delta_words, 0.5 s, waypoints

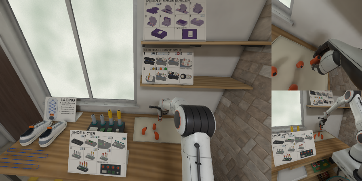R 239 687 746, 1 100 2, 24 -2 97, 27, tips 21 42 176, 33 89 178, 9 91 178, -14 60 80, -31 59 72. Base. Camera 853, 0 46 89, 100 0 0

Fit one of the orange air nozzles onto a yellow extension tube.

R left 113 up 67 near 57 tipnear 1 ccw 22 tipleft 1 close 15t501515496i499494498m500491497r500501500l501500500 B500500500
